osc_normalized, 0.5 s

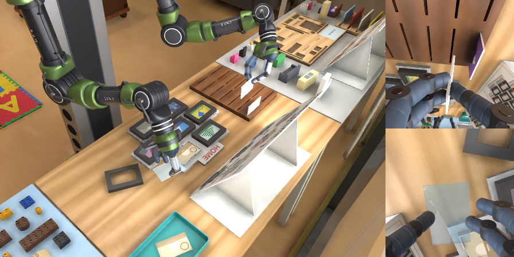R 516 -179 70, 0 1 -100, -95 30 0, 41, tips 0 -26 146, 12 39 146, -12 26 148. L 521 307 122, -3 -57 -82, 100 -5 0, 0, tips 0 6 144, 12 -7 146, -12 -7 146. Base. Camera 924 -625 839, -41 57 -71, 79 61 4

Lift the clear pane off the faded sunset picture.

[0.020, -0.130, -0.234, -0.002, -0.014, -0.081, 0.58, 0.000, 0.000, 0.000, 0.000, 0.000, 0.000, 0.000, 0.000, 0.000, 0.000, 0.000, 0.000, 0.000, 0.000, 0.000, 1.00, 0.000, 0.000, 0.000, 0.000, 0.000, 0.000, 0.000, 0.000, 0.000, 0.000, 0.000, 0.000]
